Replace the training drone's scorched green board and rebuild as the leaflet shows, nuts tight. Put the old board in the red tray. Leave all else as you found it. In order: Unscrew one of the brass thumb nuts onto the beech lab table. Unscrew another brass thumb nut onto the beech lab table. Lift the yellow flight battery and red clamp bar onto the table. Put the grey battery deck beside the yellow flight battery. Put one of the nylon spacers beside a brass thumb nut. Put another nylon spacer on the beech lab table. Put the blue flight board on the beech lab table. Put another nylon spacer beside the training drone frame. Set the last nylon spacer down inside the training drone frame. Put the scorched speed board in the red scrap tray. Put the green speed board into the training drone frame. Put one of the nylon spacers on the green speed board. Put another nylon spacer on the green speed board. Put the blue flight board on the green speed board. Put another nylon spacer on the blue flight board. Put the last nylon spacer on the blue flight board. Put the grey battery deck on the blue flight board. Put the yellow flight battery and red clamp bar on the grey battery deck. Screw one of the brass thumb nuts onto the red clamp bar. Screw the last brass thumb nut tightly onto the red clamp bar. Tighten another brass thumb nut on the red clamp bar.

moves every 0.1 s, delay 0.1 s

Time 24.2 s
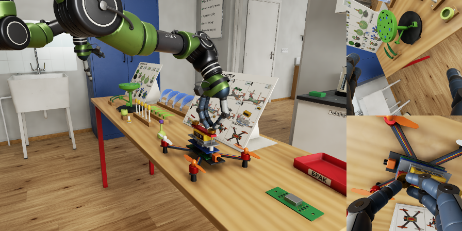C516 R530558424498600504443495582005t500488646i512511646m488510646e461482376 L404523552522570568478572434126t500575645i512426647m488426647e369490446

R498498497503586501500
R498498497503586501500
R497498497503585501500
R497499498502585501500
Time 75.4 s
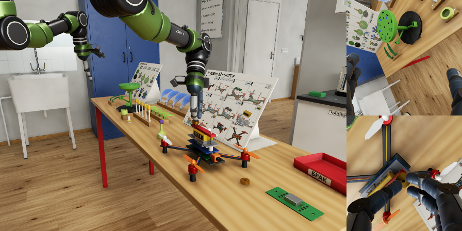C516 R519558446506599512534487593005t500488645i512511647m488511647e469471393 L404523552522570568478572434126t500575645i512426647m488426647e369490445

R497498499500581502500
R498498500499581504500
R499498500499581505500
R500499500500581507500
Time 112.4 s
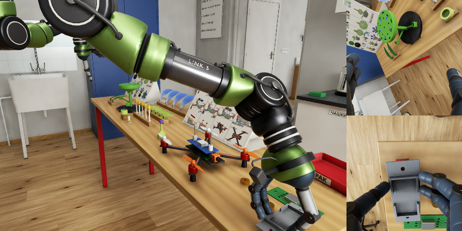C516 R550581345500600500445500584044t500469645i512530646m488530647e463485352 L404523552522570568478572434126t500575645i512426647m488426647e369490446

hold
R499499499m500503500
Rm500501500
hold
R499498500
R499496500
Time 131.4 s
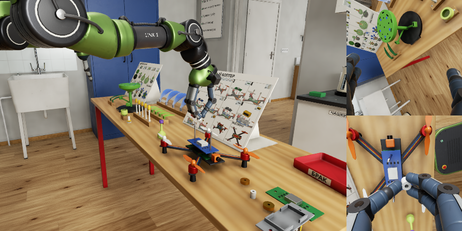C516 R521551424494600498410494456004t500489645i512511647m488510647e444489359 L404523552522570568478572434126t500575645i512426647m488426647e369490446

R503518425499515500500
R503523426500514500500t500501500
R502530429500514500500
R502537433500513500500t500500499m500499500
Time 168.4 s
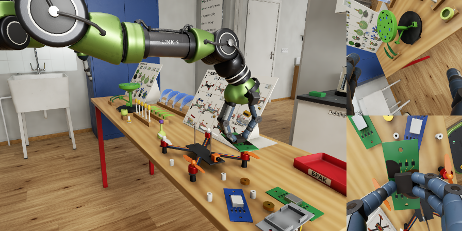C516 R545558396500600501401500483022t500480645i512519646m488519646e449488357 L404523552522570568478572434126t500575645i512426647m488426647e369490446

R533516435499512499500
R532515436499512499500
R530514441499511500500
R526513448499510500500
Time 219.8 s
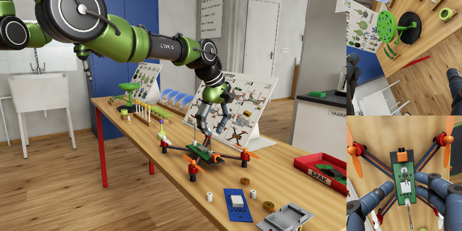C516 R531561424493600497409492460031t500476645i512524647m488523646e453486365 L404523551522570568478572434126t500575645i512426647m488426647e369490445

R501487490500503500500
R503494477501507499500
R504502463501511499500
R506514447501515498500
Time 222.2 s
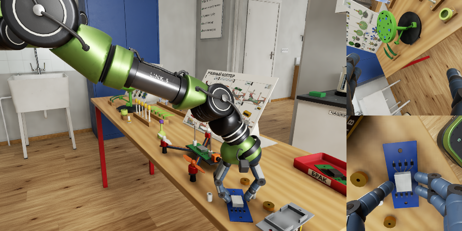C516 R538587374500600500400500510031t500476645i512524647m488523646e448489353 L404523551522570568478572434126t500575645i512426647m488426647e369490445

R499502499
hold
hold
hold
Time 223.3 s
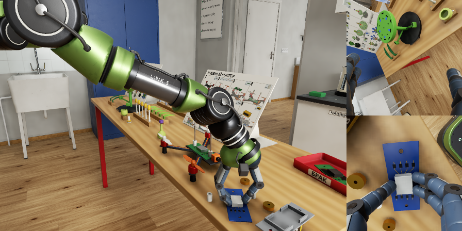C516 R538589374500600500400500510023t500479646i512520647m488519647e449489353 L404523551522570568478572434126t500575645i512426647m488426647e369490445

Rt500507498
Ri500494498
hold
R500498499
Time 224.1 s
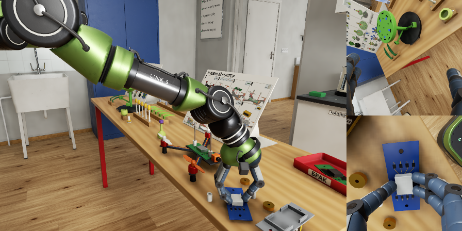C516 R538587374500600500400500510022t500480645i512519646m488519646e448489353 L404523551522570568478572434126t500575645i512426647m488426647e369490445

R493457528500492500500
R491453539500489500500
R489453547500486500500
R489454553500485500500
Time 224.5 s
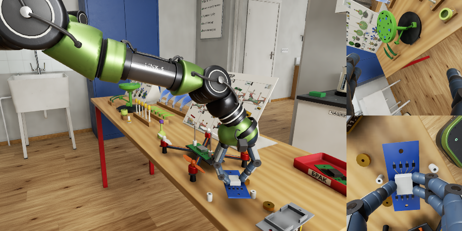C516 R536576380500600500400500503022t500480645i512519646m488519646e443490352 L404523551522570568478572434126t500575645i512426647m488426647e369490445

R488458556500484501500
R487461558500483501500
R487464560500482501500
R487467562501482501500
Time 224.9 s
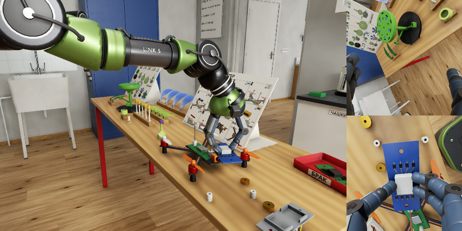C516 R533563397500600500401500487022t500480645i512519646m488519646e442490353 L404523551522570568478572434126t500575645i512426647m488426647e369490445

R487471562501482500500
R487478560501483500500
R488489552501485500500
R491500541501488501500
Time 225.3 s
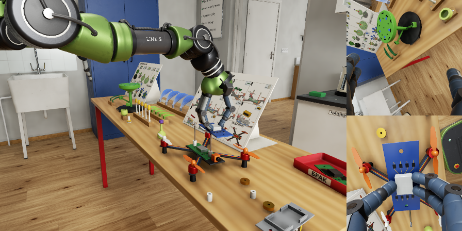C516 R530554415500600500405500469022t500480645i512519646m488519646e445489357 L404523551522570568478572434126t500575645i512426647m488426647e369490445

R494509526500492501500
R496513514
R498511506
hold
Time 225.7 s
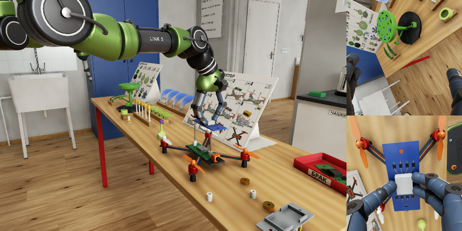C516 R528555426499600499409499459022t500480645i512519646m488519646e448488362 L404523551522570568478572434126t500575645i512426647m488426647e369490445

hold
hold
hold
R498500503501500499500
R496500508
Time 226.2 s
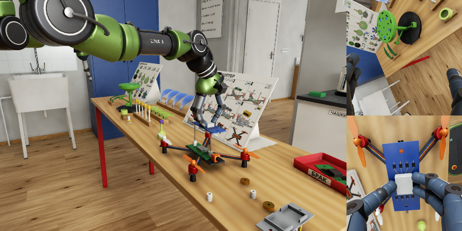C516 R528557427499600500409499459022t500480645i512519646m488519646e448488362 L404523551522570568478572434126t500575645i512426647m488426647e369490445

R493501514
R491501518501499500500
R491501518502499500500
R492501516
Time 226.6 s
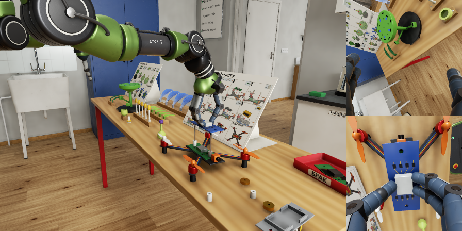C516 R526557430500600500409500459022t500480645i512519646m488519646e448488363 L404523551522570568478572434126t500575645i512426647m488426647e369490445

R495502511
R497503505
R499504501
R499504500
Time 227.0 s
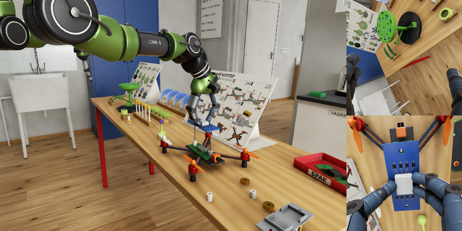C516 R524558434500600502409501458022t500480645i512519646m488519646e449487365 L404523551522570568478572434126t500575645i512426647m488426647e369490445

R500504499
R500504499
R500505499
R499505499
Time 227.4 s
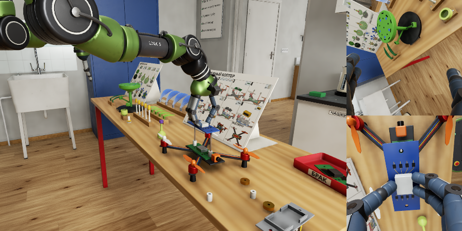C516 R524559435500600502409501458022t500480645i512519646m488519646e449487365 L404523551522570568478572434126t500575645i512426647m488426647e369490445

R499504499
hold
hold
hold
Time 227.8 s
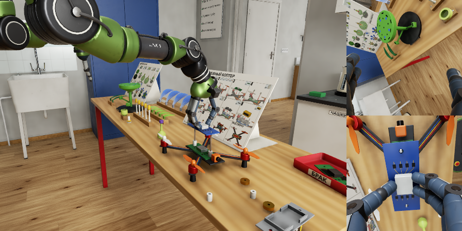C516 R524561435500600502409501458022t500480645i512519646m488519646e449487365 L404523551522570568478572434126t500575645i512426647m488426647e369490445

R500502499
R500504499
R500506498
R500506498
R499505498
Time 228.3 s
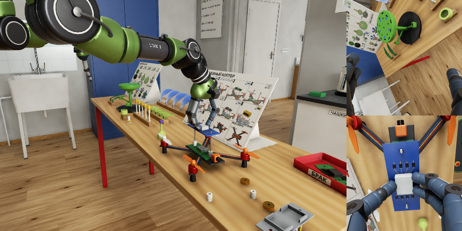C516 R524562435500600502409501458022t500480645i512519646m488519646e450487365 L404523551522570568478572434126t500575645i512426647m488426647e369490445

hold
hold
hold
hold
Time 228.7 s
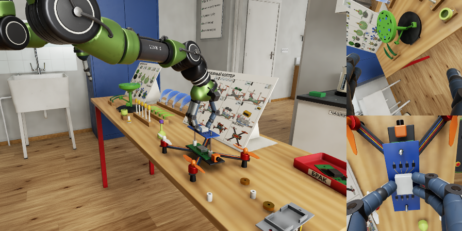C516 R524563434500600502409501458022t500480645i512519646m488519646e450487365 L404523551522570568478572434126t500575645i512426647m488426647e369490445

R500505499
R500512499
R500520499
R499526499
R499527500
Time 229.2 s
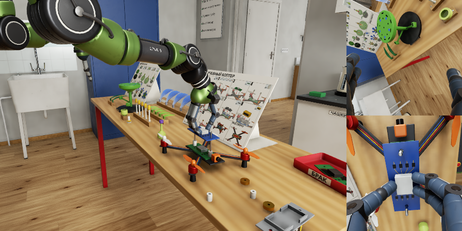C516 R524566434500600502409501458022t500480645i512519646m488519646e450487366 L404523551522570568478572434126t500575645i512426647m488426647e369490445

R499525500
R499519500
R499514499
R500508499
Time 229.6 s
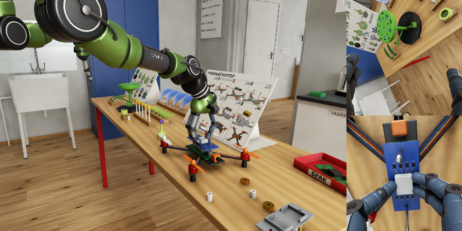C516 R524574435500600502409501458022t500480645i512519646m488519646e452486368 L404523551522570568478572434126t500575645i512426647m488426647e369490445

hold
hold
hold
hold
Rt500503499i500498499m500497499
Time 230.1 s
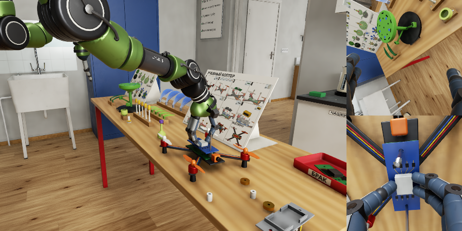C516 R524576435500600502409501458022t500480645i512519646m488519646e453486369 L404523551522570568478572434126t500575645i512426647m488426647e369490445

Rt500501500i500500501m500499500
Rt500498500i500501500m500502500
Rt500497500i500503500m500503500
Rt500497500i500503500m500504500
Rm500503500
Rt500498500
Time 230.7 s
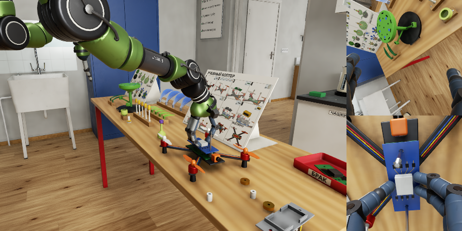C516 R524576435500600502409501458029t500477645i512522646m488523646e453486369 L404523551522570568478572434126t500575645i512426647m488426647e369490445

Ri500501500
R499498499
R499497499
R499493499
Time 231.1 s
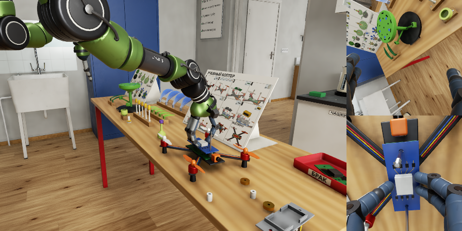C516 R524576434500600502409501458031t500475645i512523646m488524646e453486369 L404523551522570568478572434126t500575645i512426647m488426647e369490445

R500486499i500501500
R500476499t500499500
R500465499
R500457499
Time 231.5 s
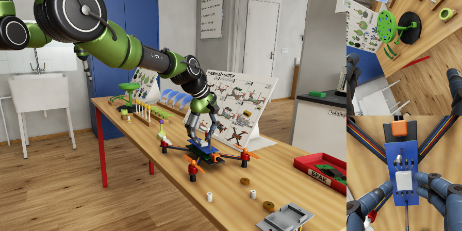C516 R524570435500600502409501458032t500475645i512524647m488524646e451486367 L404523551522570568478572434126t500575645i512426647m488426647e369490445

R499453499
R499454494500501500500
R499460483499503501500
R499468467499505501500
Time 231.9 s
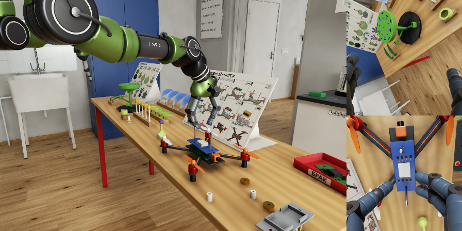C516 R524558434500600502409501458033t500474645i512524647m488524646e449487365 L404523551522570568478572434126t500575645i512426647m488426647e369490445

R499478451499508501500
R498489438499509502500
R497498431499510502500
R497507429498511502500
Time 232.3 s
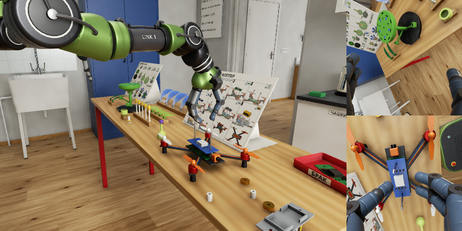C516 R524552420499600501406500465033t500474645i512524647m488524646e444489358 L404523551522570568478572434126t500575645i512426647m488426647e369490445

R497515429498511502500
R497523431498511502500
R497530433499510502500
R498537437499509502500
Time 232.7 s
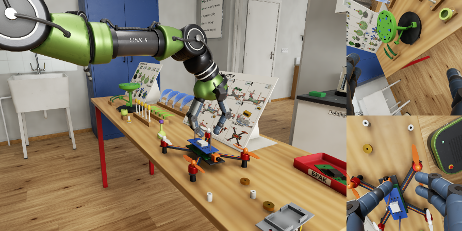C516 R523556399497600500403497476033t500474645i512524647m488524646e436490350 L404523551522570568478572434126t500575645i512426647m488426647e369490445

R498544443499508501500
R498549453499507501500
R498550465
R498545477499504500500
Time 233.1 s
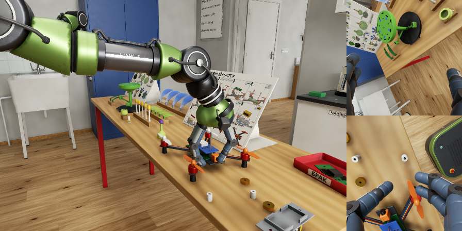C516 R523570383495600500401495484033t500474645i512524647m488524646e431490348 L404523551522570568478572434126t500575645i512426647m488426647e369490445

R498536486
R499525493
hold
R499506498500500500500
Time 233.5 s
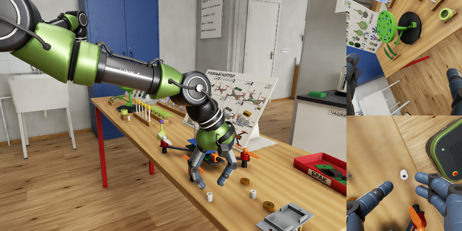C516 R522581378495600499401495487033t500474645i512524647m488524646e433490348 L404523551522570568478572434126t500575645i512426647m488426647e369490445

hold
hold
hold
R500508500t500503500i500497500m500497500
R501516500i500498500m500498500
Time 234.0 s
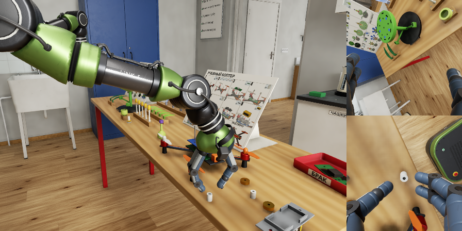C516 R522582378495600499401495487032t500474645i512524647m488524646e434490349 L404523551522570568478572434126t500575645i512426647m488426647e369490445

R501521500i500497500m500497500
R501520500t500502500
R500514500500500500500t500505499i500496499m500496499
Rt500501500i500499500m500499500
